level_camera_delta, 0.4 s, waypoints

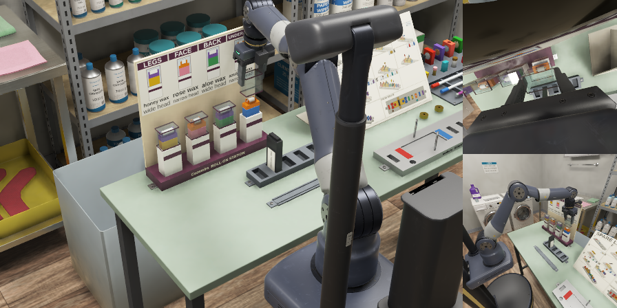R 39 1006 1750, -9 99 14, 83 0 55, 57. Base. Camera 1245, -1 59 81, 100 2 0

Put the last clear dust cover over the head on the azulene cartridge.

R498508501501499500496 B500500500
